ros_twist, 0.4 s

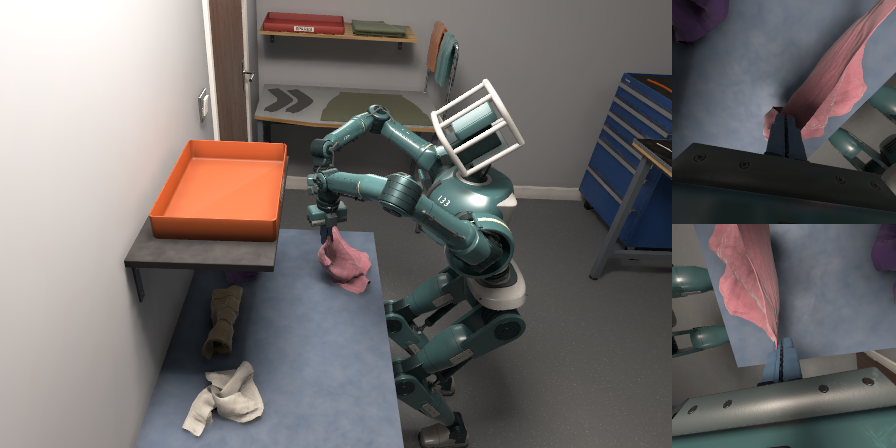R 451 -143 142, -11 23 -97, 99 2 -11, 2. L 454 42 149, 1 0 -100, -94 -34 -1, 2. Base. Camera 494 1252 1028, -5 -83 -56, -100 2 6

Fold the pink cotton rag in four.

right_twist: {linear: {x: 0.101, y: -0.019, z: -0.075}, angular: {x: -0.06, y: 0.07, z: 0.02}}
right_gripper: {position: 0.000}
left_twist: {linear: {x: 0.101, y: -0.014, z: -0.077}, angular: {x: 0.00, y: -0.01, z: 0.16}}
left_gripper: {position: 0.000}
cmd_vel: {linear: {x: 0.000, y: 0.000}, angular: {z: 0.000}}
